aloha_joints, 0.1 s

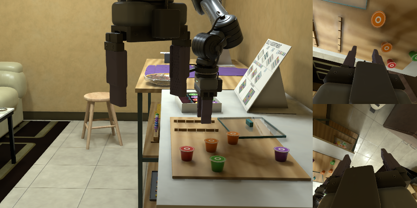R joints 82 25 -107 64 -69 2 131, 578 -213 279, 0 0 -100, 0 -100 0, 94. L joints -10 35 -30 101 -63 -62 156, 229 236 89, -4 3 -100, 85 -53 -5, 49. Torso joints 680. Base. Camera 1000 -517 389, -78 58 -24, 60 80 1
[-0.168, 0.616, -0.531, 1.771, -1.094, -1.090, 2.720, 0.52, 1.427, 0.428, -1.866, 1.124, -1.196, 0.032, 2.293, 1.00, 0.680, 0.000, 0.000, 0.000]

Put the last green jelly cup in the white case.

[-0.115, 0.432, -0.421, 1.665, -1.148, -1.206, 2.619, 0.52, 1.426, 0.427, -1.866, 1.122, -1.194, 0.032, 2.292, 1.00, 0.681, 0.000, 0.000, 0.000]
